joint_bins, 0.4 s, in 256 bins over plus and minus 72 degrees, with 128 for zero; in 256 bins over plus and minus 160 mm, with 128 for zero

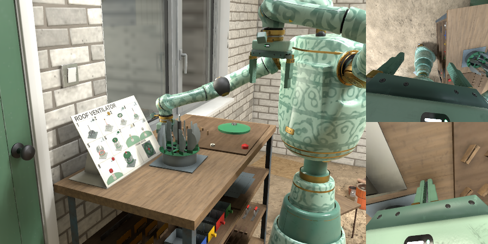R joints 57 30 -45 41 81 -97 -105, 561 -400 21, 0 -2 -100, -69 -72 2, 6. L joints 133 50 -105 102 -106 124 -147, 420 261 433, 0 0 -100, 43 -90 0, 110. Torso joints 407. Base. Camera 1010 1202 621, -30 -91 -28, -95 32 0

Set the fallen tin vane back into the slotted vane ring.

127 133 130 142 133 117 138 0 128 129 128 129 128 128 128 255 128 128 128 128
